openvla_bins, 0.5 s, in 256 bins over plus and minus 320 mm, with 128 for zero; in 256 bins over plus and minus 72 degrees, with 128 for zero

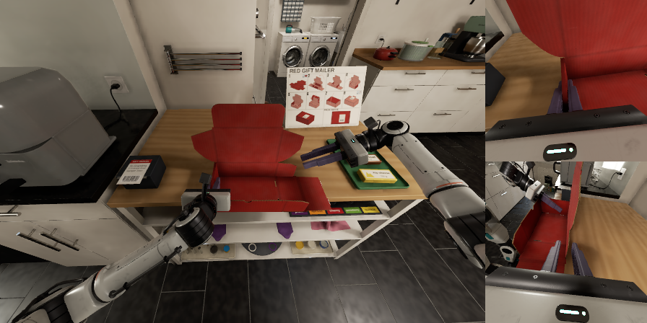R 224 -1 575, -88 32 36, 3 -71 71, 28. L -99 72 590, 0 -25 97, 100 0 0, 9. Base. Head 0 45. Camera 1363, 0 -71 -70

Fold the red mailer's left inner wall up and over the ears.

119 137 108 111 158 139 0 128 128 128 128 128 128 2 128 128 128 128 128
